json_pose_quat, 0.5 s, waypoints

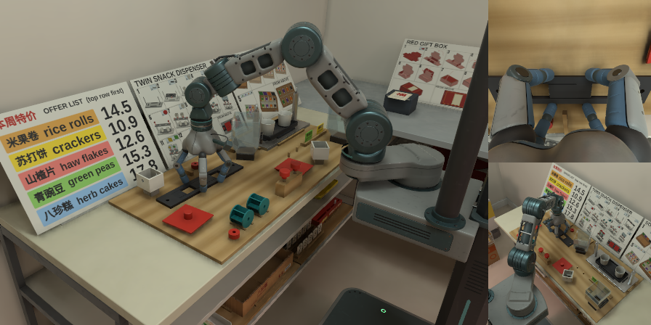R 562 318 30, 0 0 -100, 74 67 0, 81, tips 0 -50 157, 50 0 157, 0 50 157, -50 0 157. Base. Camera -133 1082 607, 52 -72 -45, -81 -59 2
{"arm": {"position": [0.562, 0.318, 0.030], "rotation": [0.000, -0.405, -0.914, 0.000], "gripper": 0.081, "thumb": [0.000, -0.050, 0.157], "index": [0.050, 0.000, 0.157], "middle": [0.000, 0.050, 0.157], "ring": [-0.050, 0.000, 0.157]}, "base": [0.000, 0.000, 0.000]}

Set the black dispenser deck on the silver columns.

{"arm": {"position": [0.561, 0.318, 0.040], "rotation": [0.002, -0.402, -0.915, 0.001], "gripper": 0.057, "thumb": [0.000, -0.025, 0.150], "index": [0.014, 0.000, 0.145], "middle": [0.000, 0.014, 0.145], "ring": [-0.015, 0.000, 0.146]}}
